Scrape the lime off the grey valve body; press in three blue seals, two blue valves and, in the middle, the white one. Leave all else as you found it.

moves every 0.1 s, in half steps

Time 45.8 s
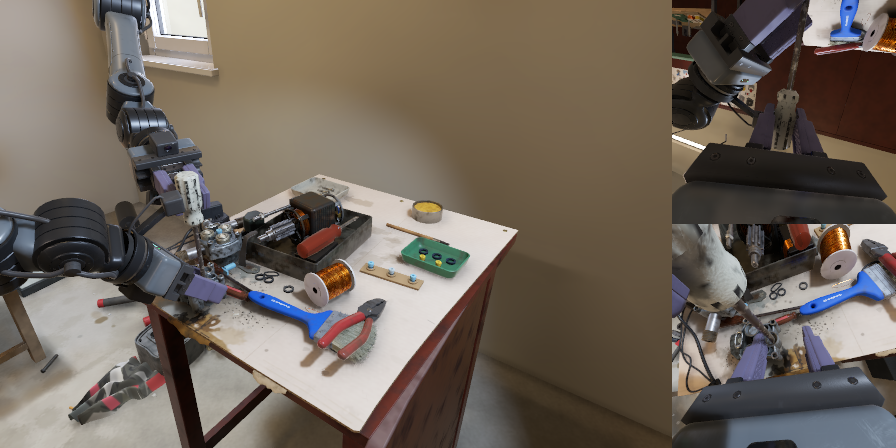C528 R454597383546570555576502435050e357525376 L452563383557525422581499559028e388506499

L490506496
L510506510
L523506521
L521506519
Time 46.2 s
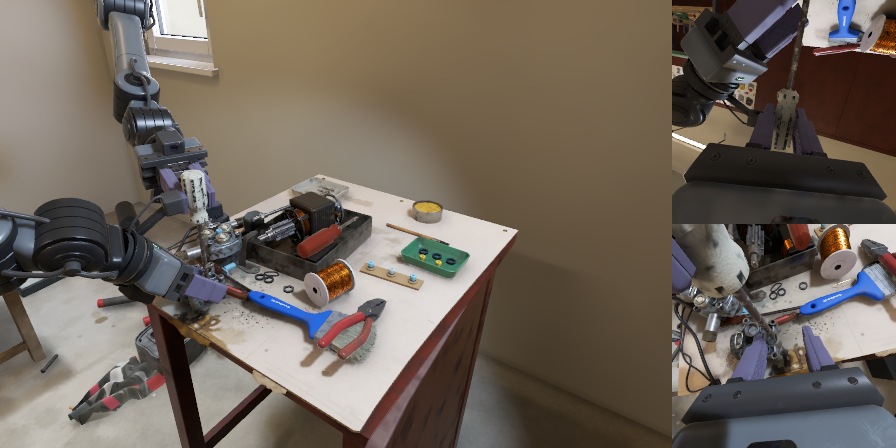C528 R454597383546570555576501435050e357525376 L454563385556525421581501558028e389506500

hold
L498500500
L492490494
L490476494
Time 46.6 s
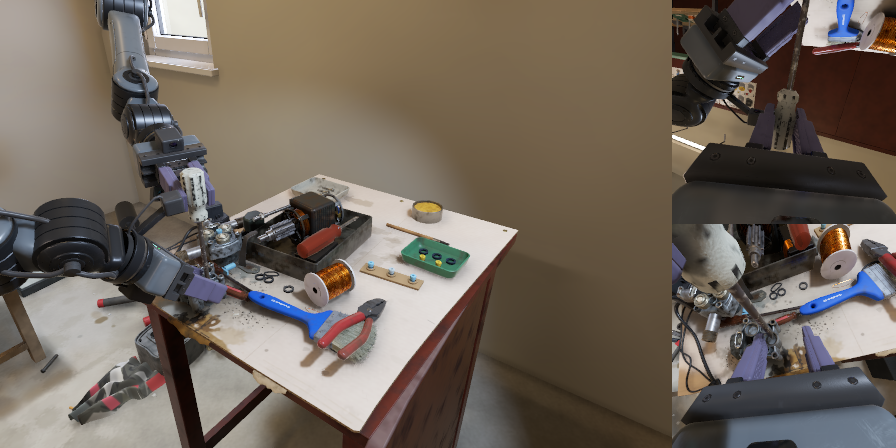C528 R454597383546570555576501435050e357525376 L454561384557526422581500559028e389506500

L494470498
L502482512
L507494522
L507500522
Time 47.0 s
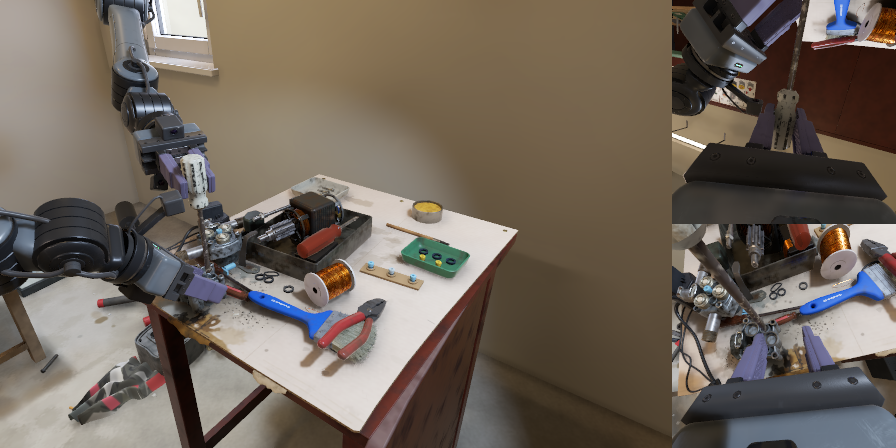C528 R454597383546570555576501435050e357525376 L454558387557526422581500559028e388503503

L506500514
L502500508
hold
hold
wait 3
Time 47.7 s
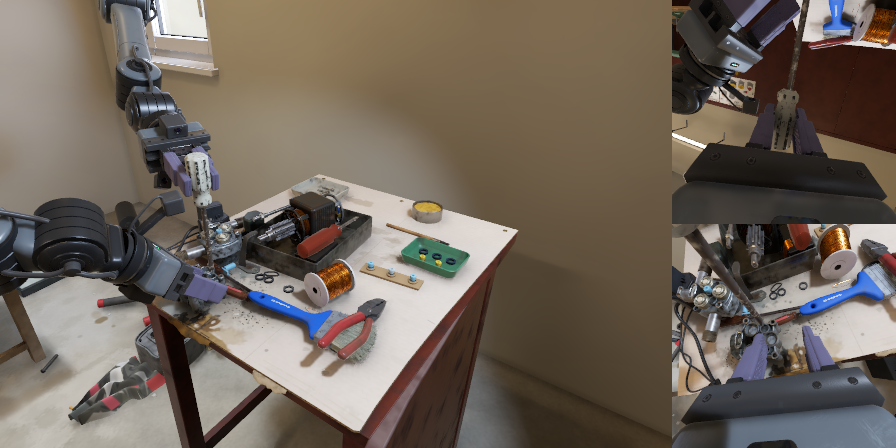C528 R454597383546570555576501435050e357525376 L455558388557526422581500559028e389503504

L498502500
hold
hold
hold
L482500510
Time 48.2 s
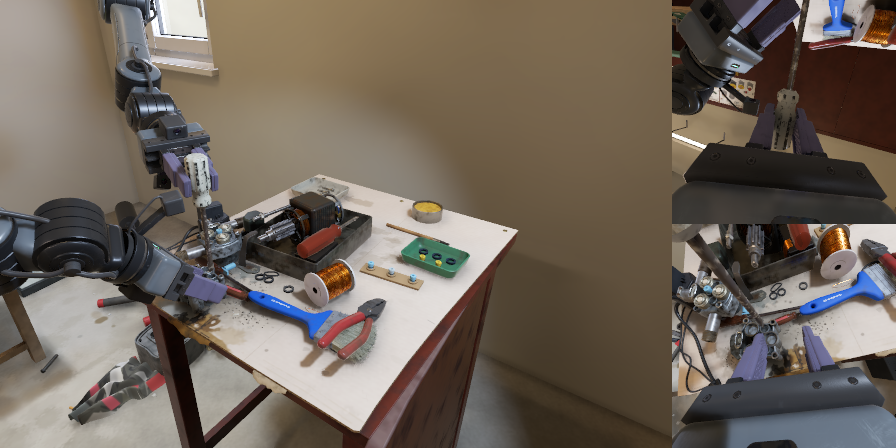C528 R454597383546570555576501435050e357525376 L455558388557526422581500559028e389503504

L467500521
L462502511
L470504495
L484506492
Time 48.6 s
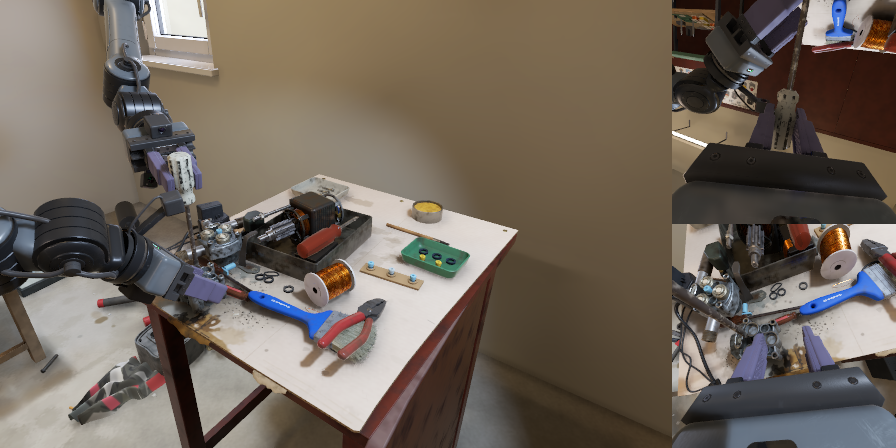C528 R454597383546570555576501435050e357525376 L447559390557526422581500559028e386500505

L494508500
hold
hold
hold
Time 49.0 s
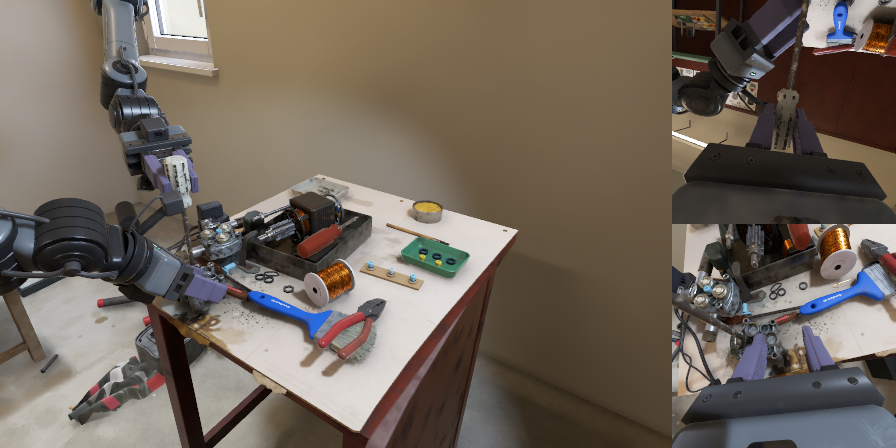C528 R454597383546570555576501435050e357525376 L447560390557526422581500559028e385500505

L500514500
L502528498
L502532498
L500530500
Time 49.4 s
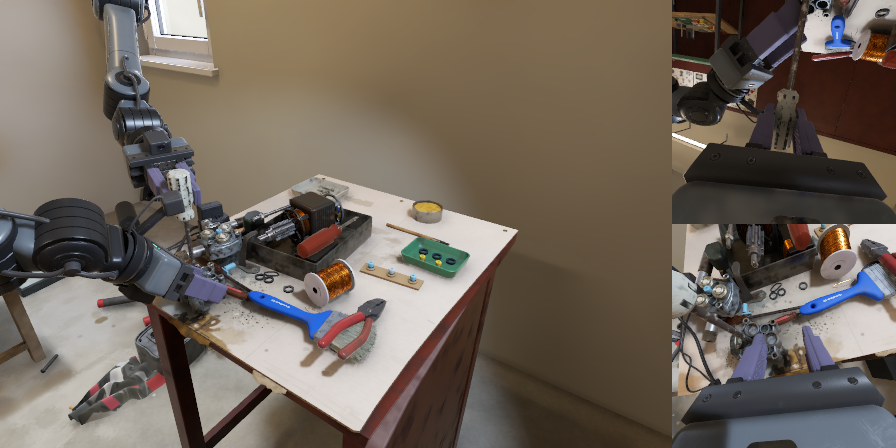C528 R454597383546570555576501435050e357525376 L447565390557526422581500559028e386502503

L498522502
L500514502
L504508508
L510508512
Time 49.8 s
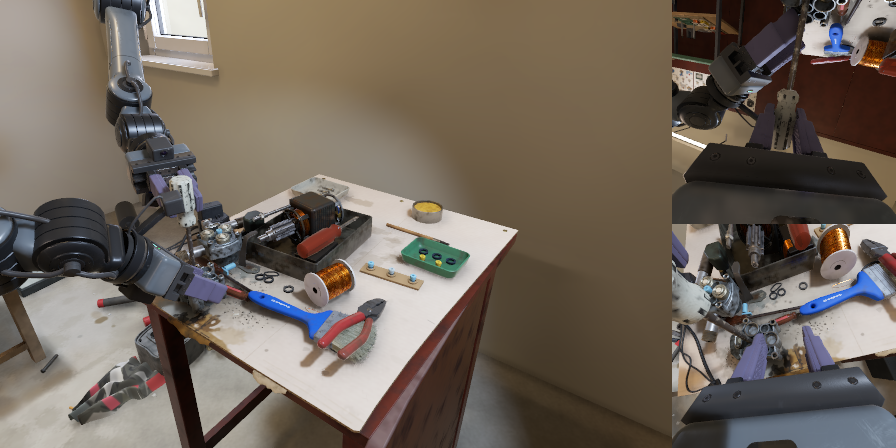C528 R454597383546570555576501435050e357525376 L447567390556525421581502558028e387503502

hold
hold
L490508496
L478508489
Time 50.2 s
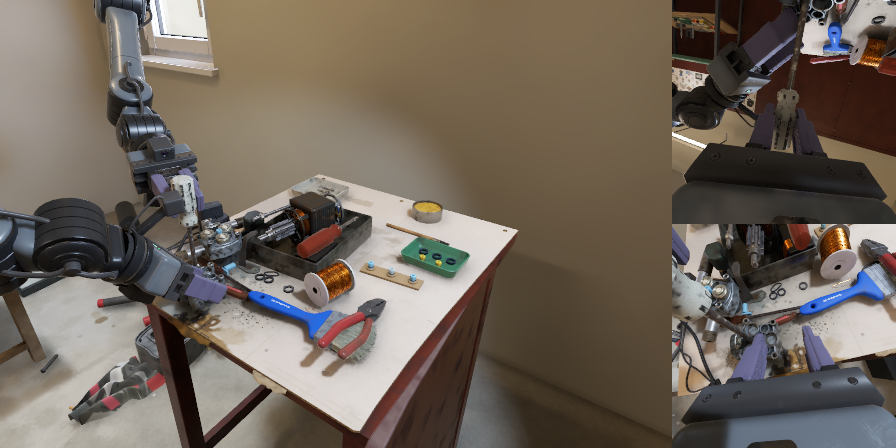C528 R454597383546570555576502435050e357525376 L447567390557525422581499559028e387503503

L480508489
L490508496
L504508508
L514508516
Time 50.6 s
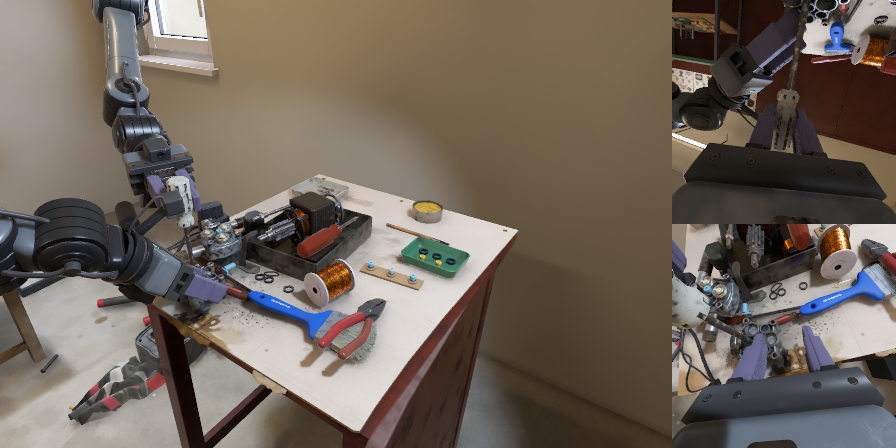C528 R454597383546570555576501435050e357525376 L447567390557525421581501559028e387503502

L514508516
L506508508
L490508496
L478508489
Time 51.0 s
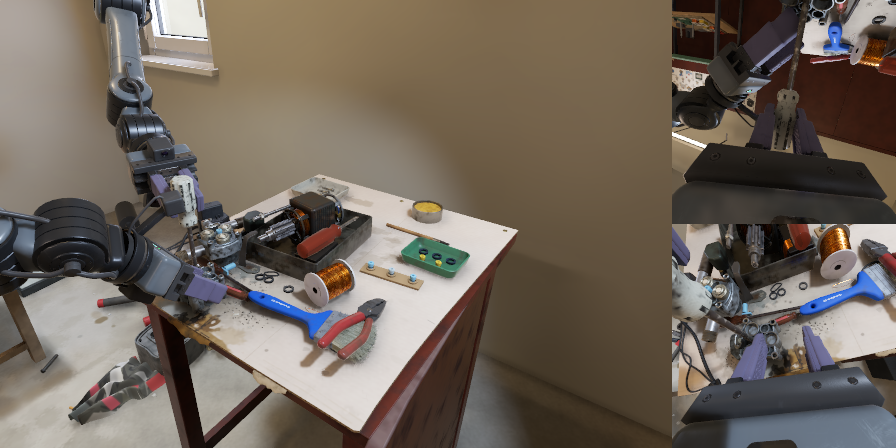C528 R454597383546570555576502435050e357525376 L447567390557525422581499559028e387503502

L480508491
L490508496
L504508508
L514508516
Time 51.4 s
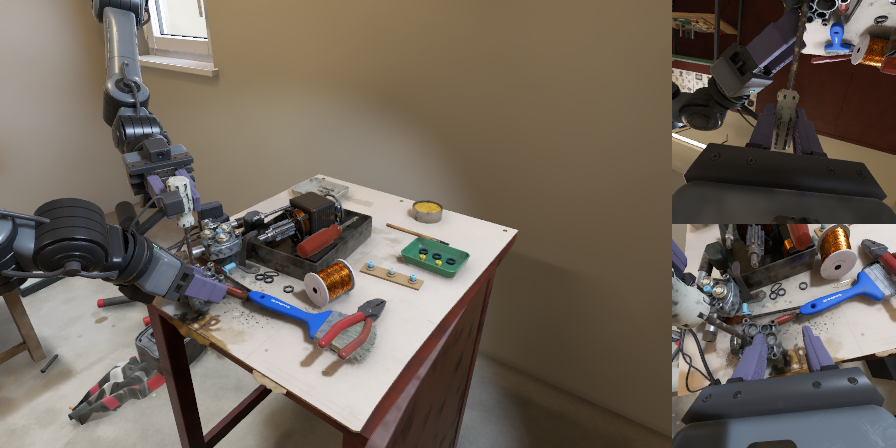C528 R454597383546570555576501435050e357525376 L447567390557525421581501559028e387503502

L514508516
L506508508
L490508496
L478508489
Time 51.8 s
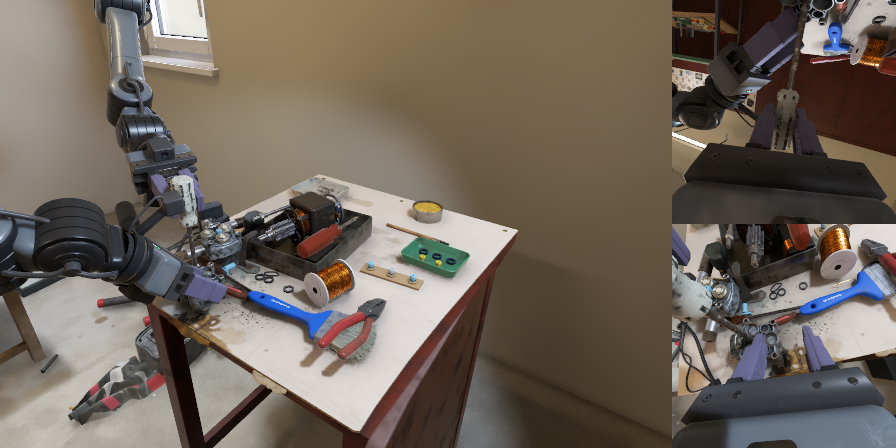C528 R454597383546570555576502435050e357525376 L447567390557525422581499559028e387503502

L480508491
hold
L504508508
L514508516
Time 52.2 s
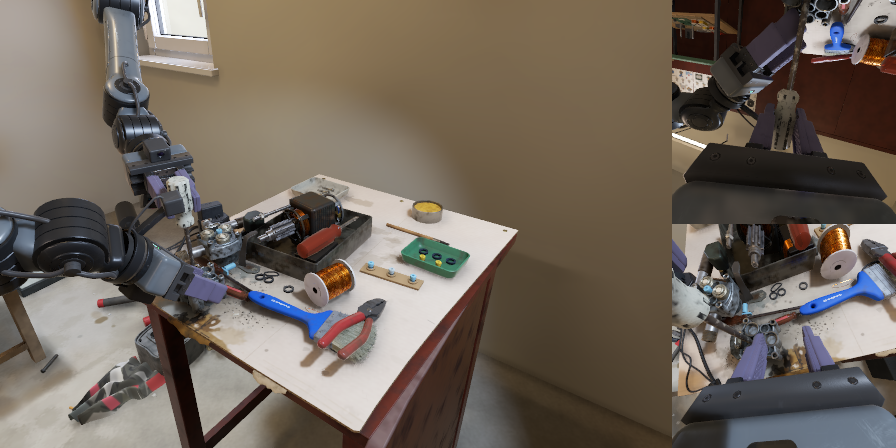C528 R454597383546570555576501435050e357525376 L447567390557525421581501559028e387503502

L514508516
hold
hold
hold
L488508498
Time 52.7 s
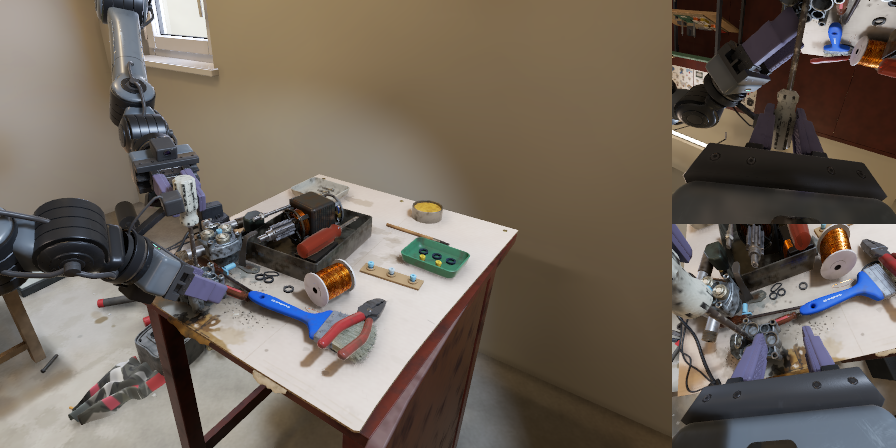C528 R454597383546570555576501435050e357525376 L448567391556525421581502558028e388503503

L476508491
L476508491
L488508498
L504508510
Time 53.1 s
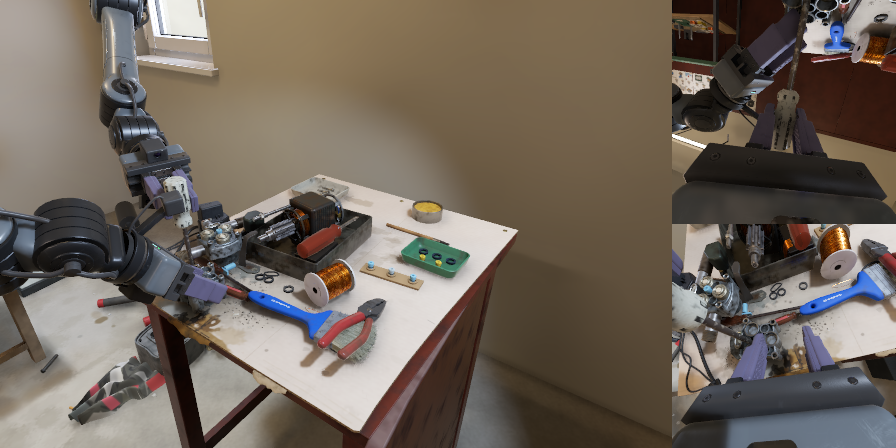C528 R454597383546570555576502435051e357525376 L446567389558524422581498559028e386503501

L516508518
L514508516
L504508508
L488508498
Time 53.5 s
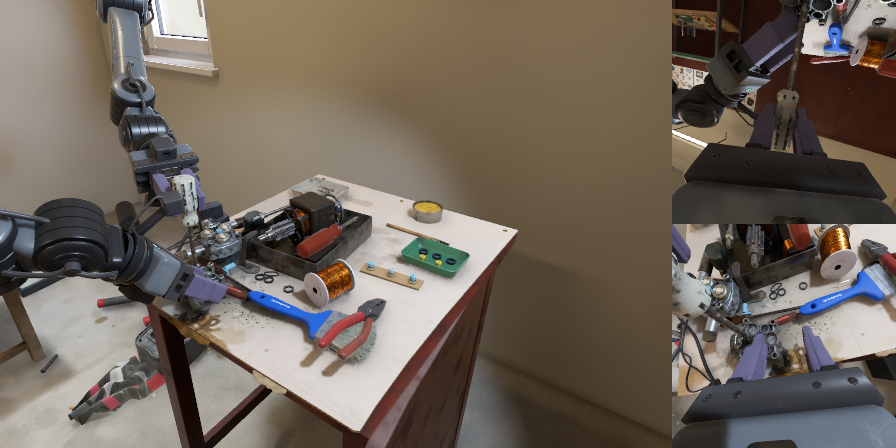C528 R454597383546570555576501435050e357525376 L448567391556525421581502558028e388503503

L478508489
L478508491
L490508498
L504508510
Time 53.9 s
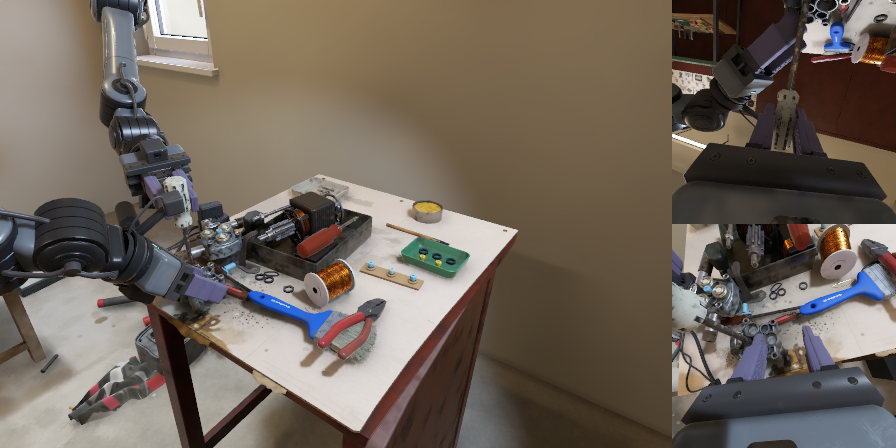C528 R454597383546570555576502435050e357525376 L446567389558524422581498559028e386503501

L516508518
L514508516
L504508508
L488508496
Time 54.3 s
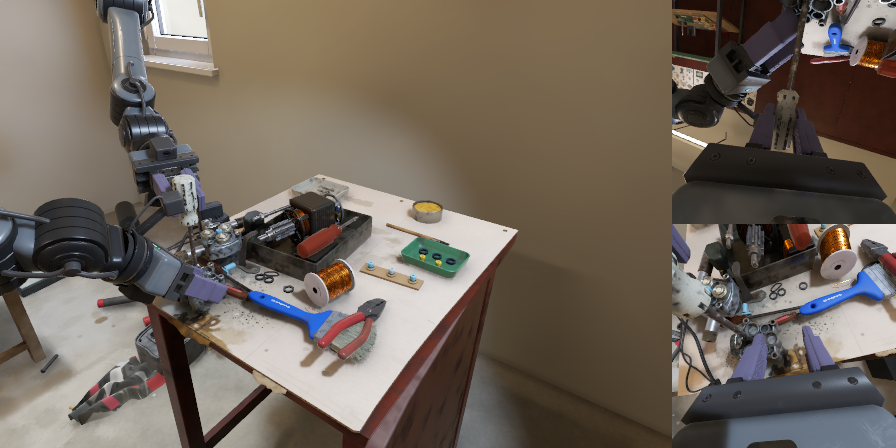C528 R454597383546570555576501435050e357525376 L448567391556525421581502558028e388503503

L478508489
L480508491
L490508498
L504508508
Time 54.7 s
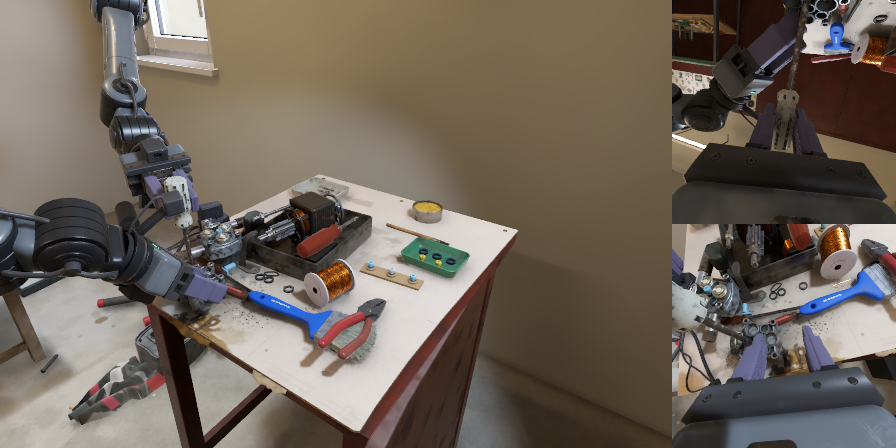C528 R454597383546570555576502435050e357525376 L446567389558525422581498559028e386503501

L514508518
L514506516
L504506508
L490508496
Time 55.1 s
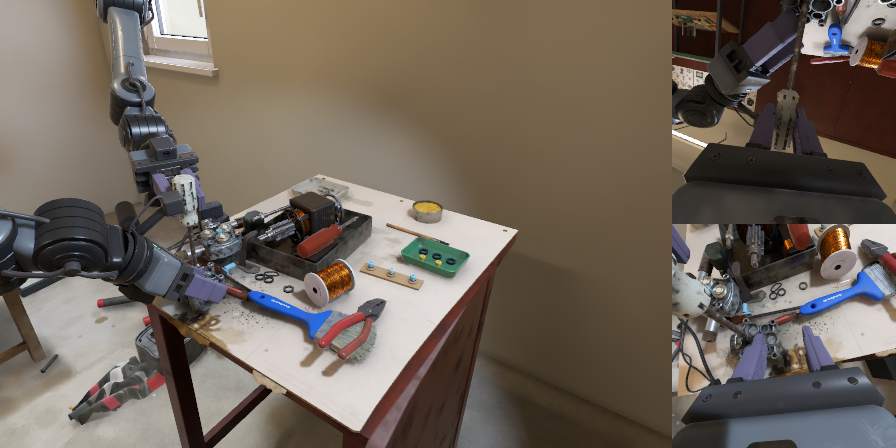C528 R454597383546570555576501435050e357525376 L448567391556525421581502558028e388503503

L478506489
L480506489
L490506498
L504506508
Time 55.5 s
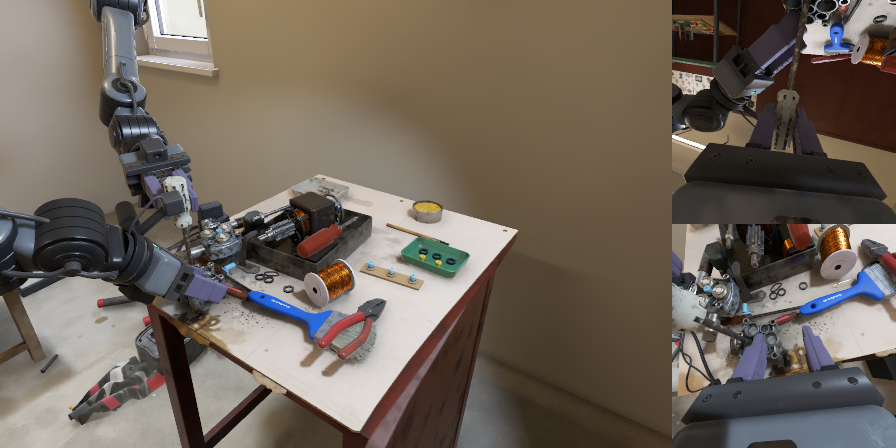C528 R454597383546570555576502435051e357525376 L446567389558525422581498559028e386503502

L516506518
L516506516
L504506508
L490506496
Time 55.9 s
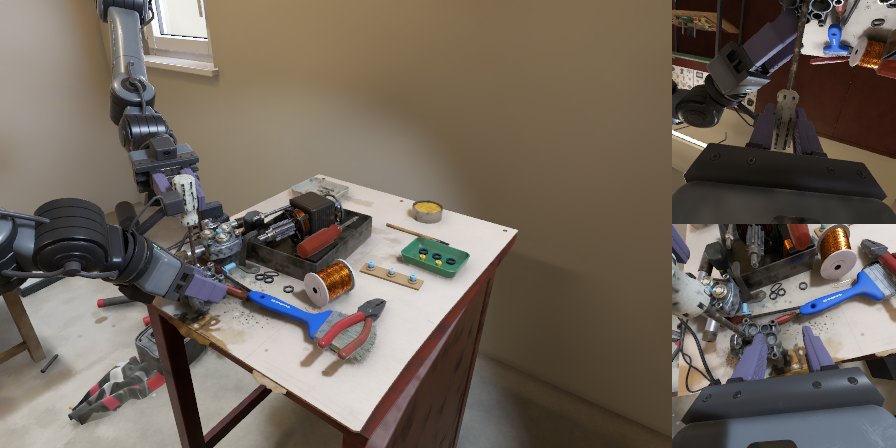C528 R454597383546570555576501435050e357525376 L448567391556525421581502558028e388503503

L478506487
L480506489
L490506498
L504506508
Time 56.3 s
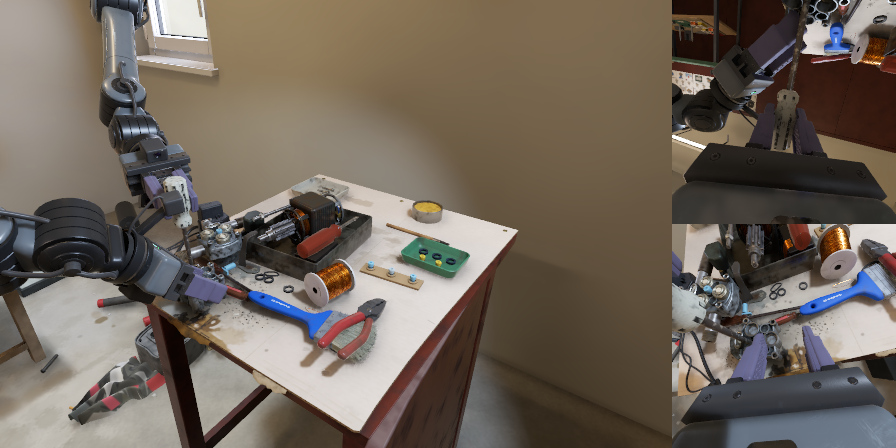C528 R454597383546570555576502435050e357525376 L446567390558525422581498559028e386503502

L516506516
L516506516
L504506508
L490506496
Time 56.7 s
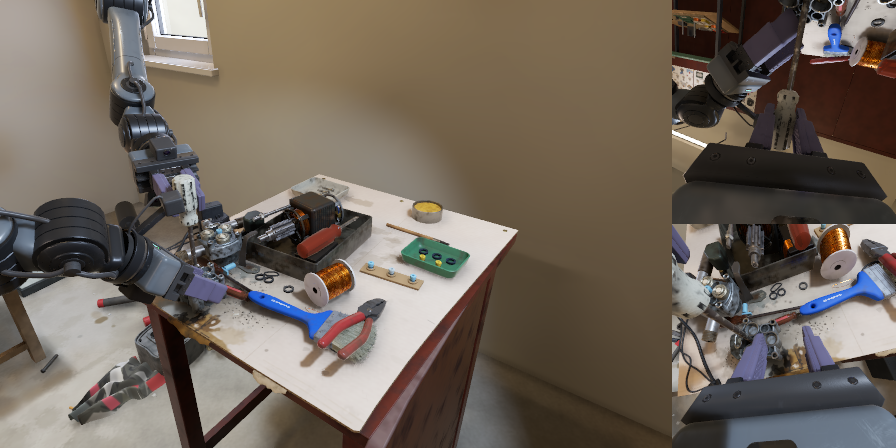C528 R454597383546570555576501435050e357525376 L448567391556525421581502558028e388503503

L478506489
L480506489
L492506498
L506506508
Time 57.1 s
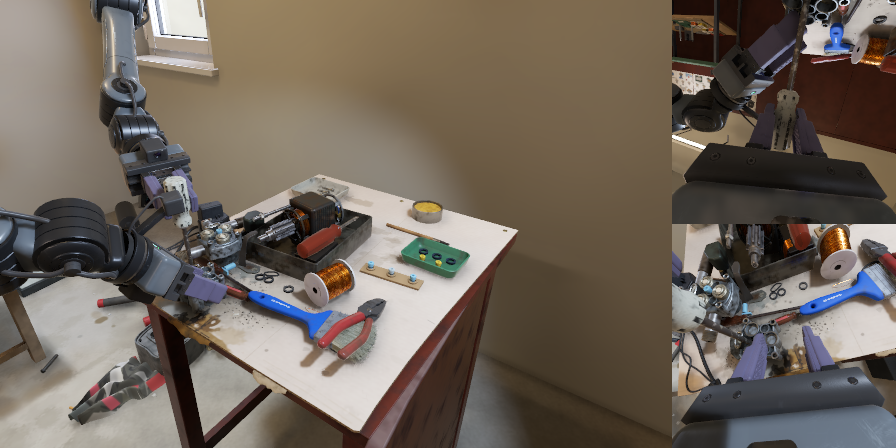C528 R454597383546570555576501435050e357525376 L446567390558525422581498559028e386503502

L516506516
L514506516
L504506508
L490506496
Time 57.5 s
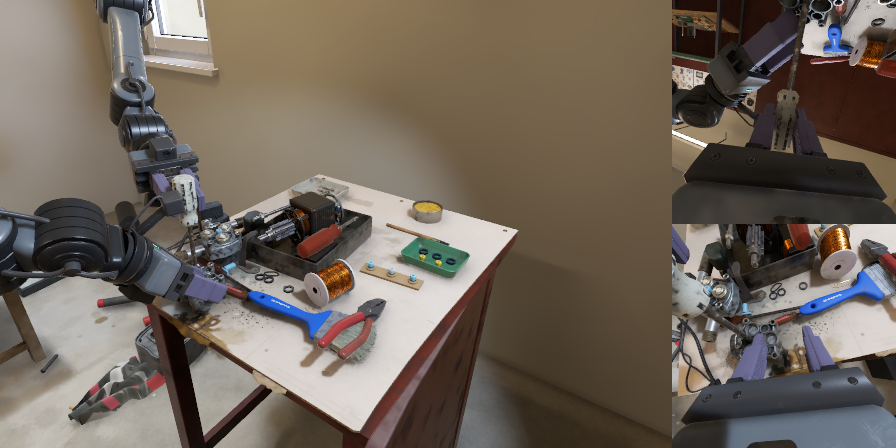C528 R454597383546570555576501435050e357525376 L448567391556525421581502558028e388503503

L478506489
L480506489
L490506496
L500498502
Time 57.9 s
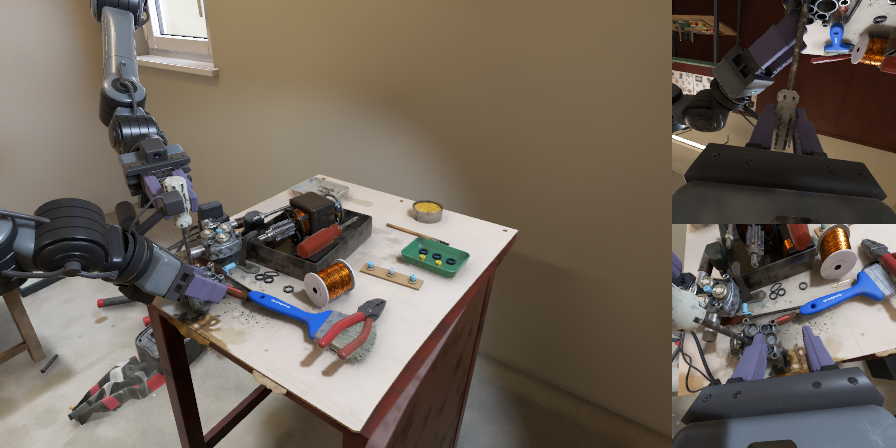C528 R454597383546570555576502435050e357525376 L446567389558525422581498559028e386503502

L506488504
L508472504
L504462502
L500462500
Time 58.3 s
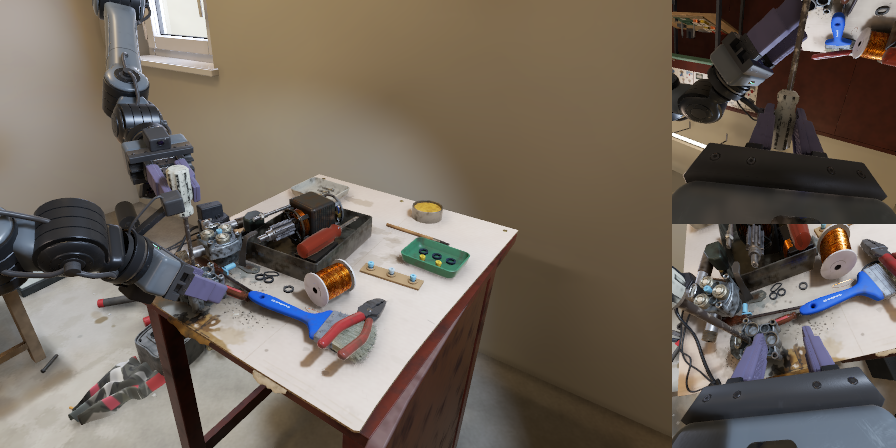C528 R454597383546570555576501435050e357525376 L447562390557526422581500559028e386501504

L498470498
L492484490
L486498482
L490502486
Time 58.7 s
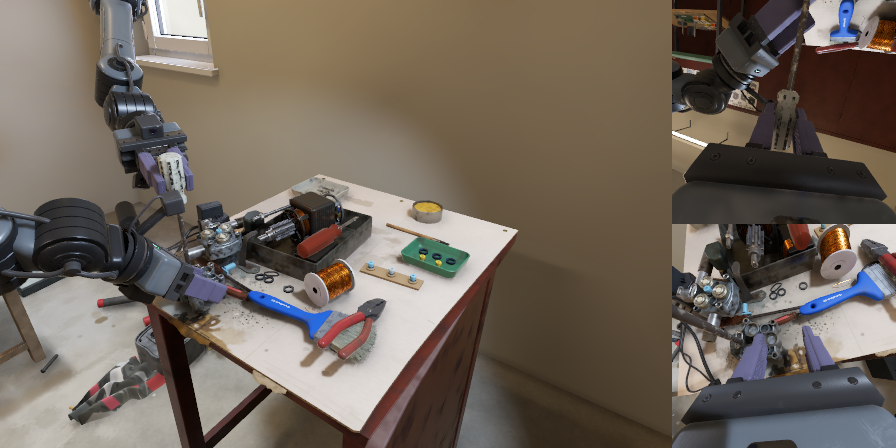C528 R454597383546570555576501435050e357525376 L445558388557526422581500559028e385500504

hold
hold
L496500496
L494502490
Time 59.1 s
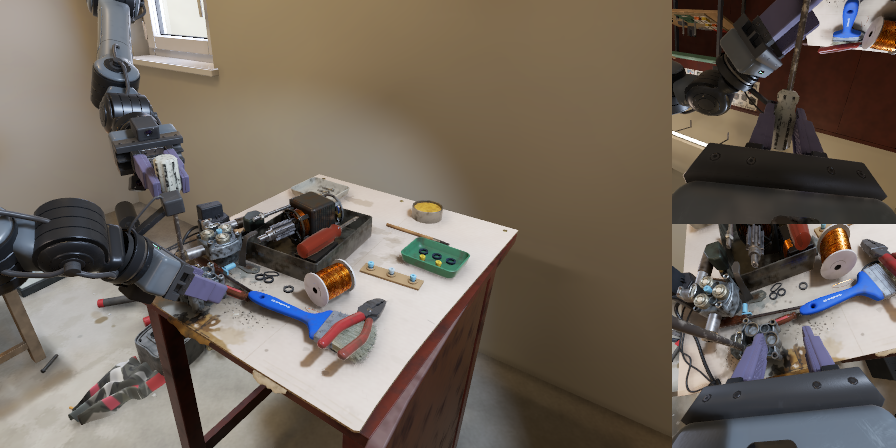C528 R454597383546570555576501435050e357525376 L444558387557526422581500559028e384500503

hold
L498500498
hold
hold
L500506502
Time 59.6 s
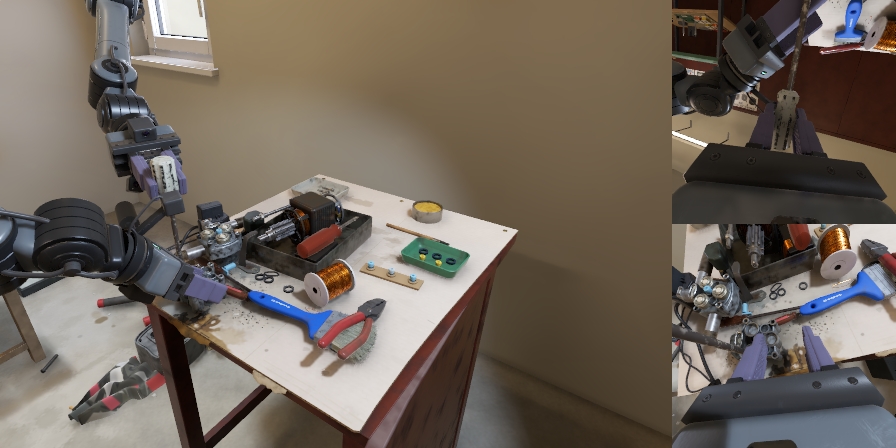C528 R454597383546570555576501435050e357525376 L444559386557526422581500559028e384501502

L500514502
L500516500
L500516500
L498516500
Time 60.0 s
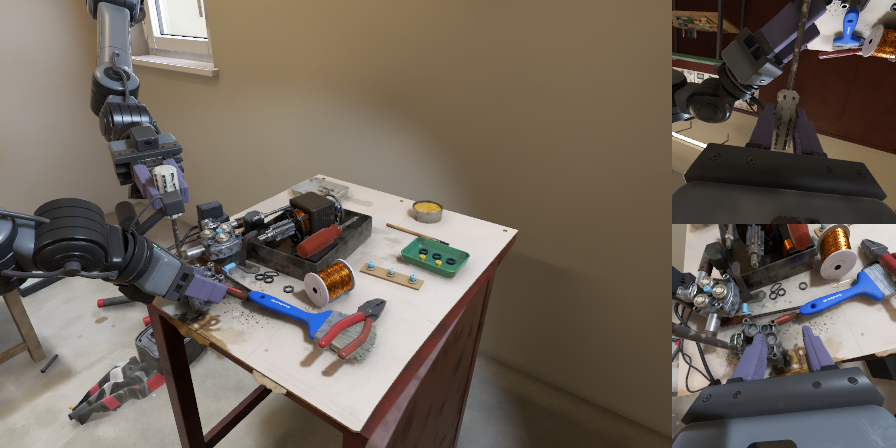C528 R454597383546570555576501435050e357525376 L444562386557526422581500559028e385502502

L498514500
L492508496
L486508494
L486508494
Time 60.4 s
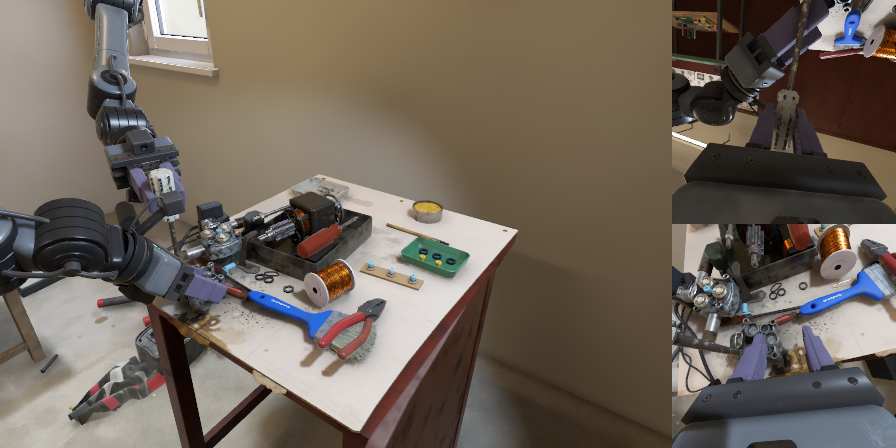C528 R454597383546570555576501435050e357525376 L443563385557525422581499559028e384502500

L494508500
L508508510
L518508518
L516508516
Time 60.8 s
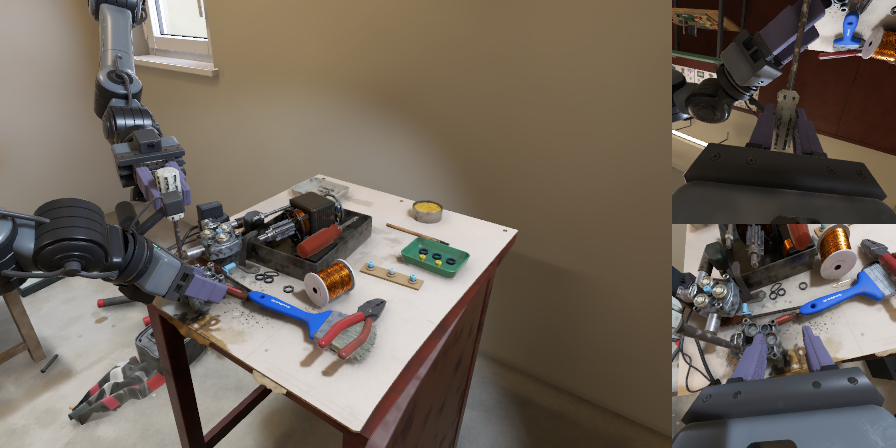C528 R454597383546570555576501435050e357525376 L445563387556525421581502558028e385502502

L506508508
L490508496
L478508489
L478508489
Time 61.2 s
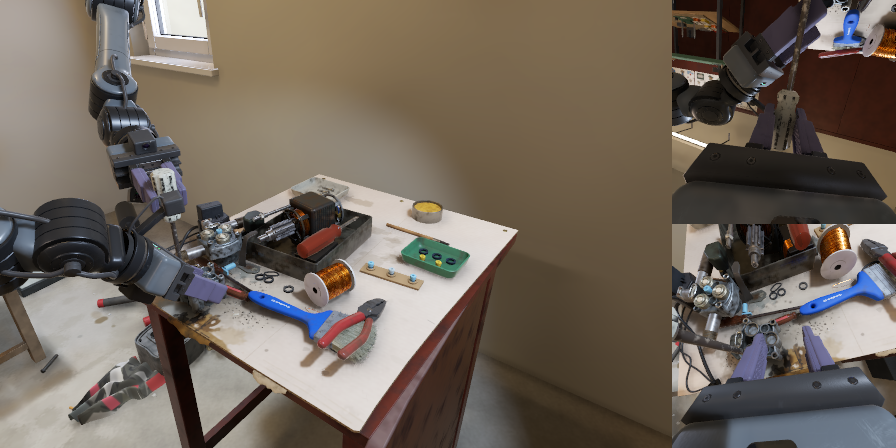C528 R454597383546570555576502435050e357525376 L443563385557525422581499559028e384502501

L490508496
L508508510
L518508518
L516508518
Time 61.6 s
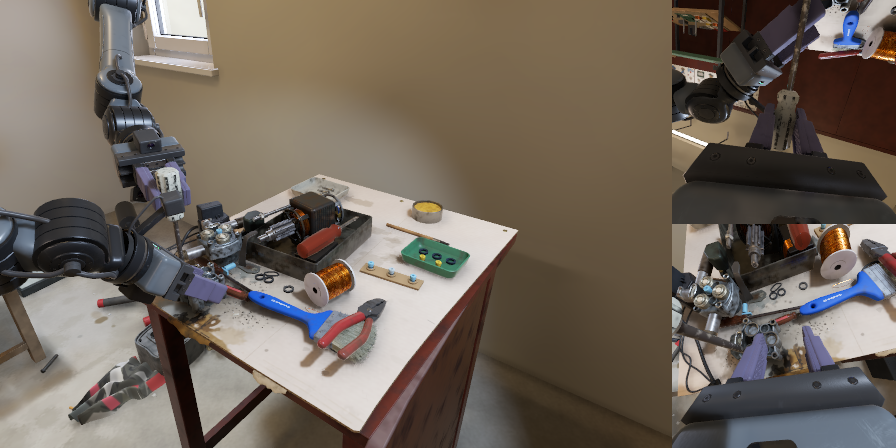C528 R454597383546570555576501435050e357525376 L445563387556525421581502558028e385502502

L506508508
L490508496
L478508487
L478508489
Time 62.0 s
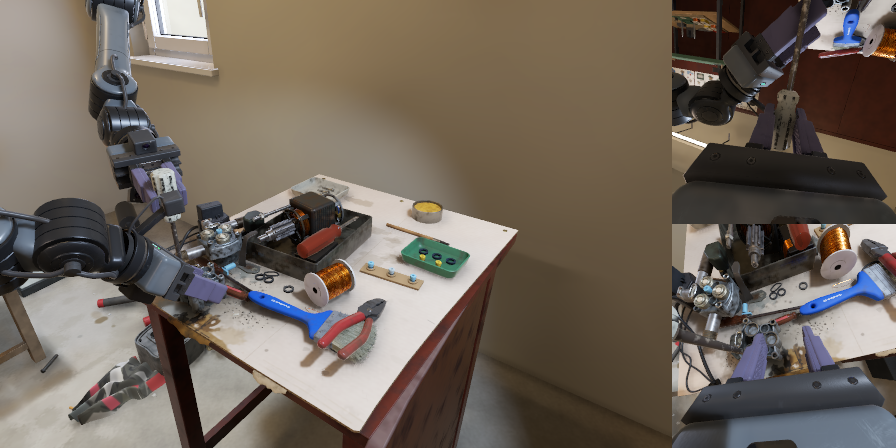C528 R454597383546570555576502435050e357525376 L443563385557525422581499559028e384502501

L490508498
L506508510
L518508518
L518508518
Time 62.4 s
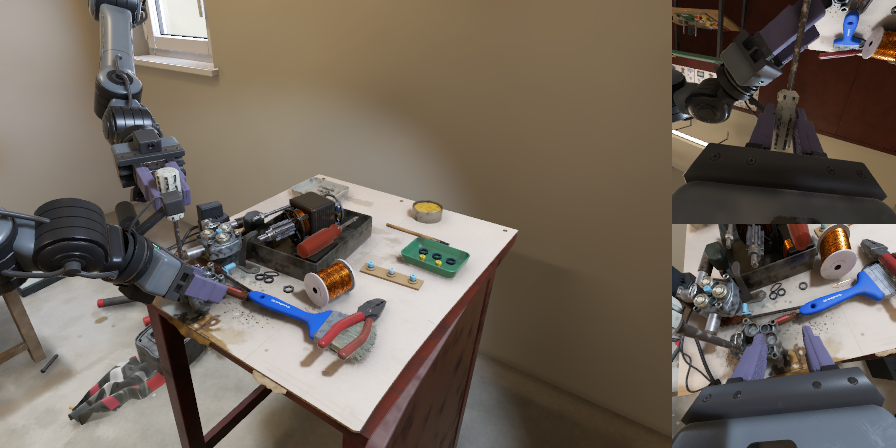C528 R454597383546570555576501435050e357525376 L445563387556525421581502558028e385502502

L506508508
L488508494
L476508487
L478508489
